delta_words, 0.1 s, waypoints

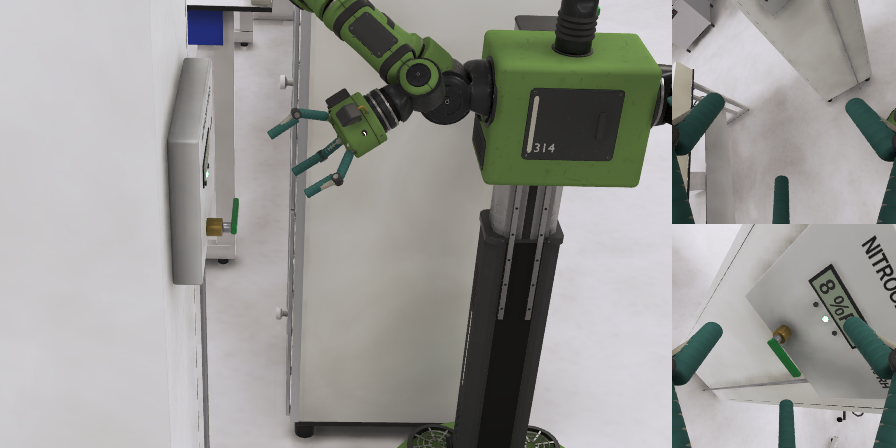R -35 801 1434, -83 49 -28, -52 -85 6, 102. L 505 673 1398, -85 51 -9, 0 17 99, 102. Camera 2052, 2 53 85, 100 -4 0

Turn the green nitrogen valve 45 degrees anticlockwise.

R left 16 down 61 away 18 tipaway 6 cw 8 tipleft 11 open 1 L tipaway 0
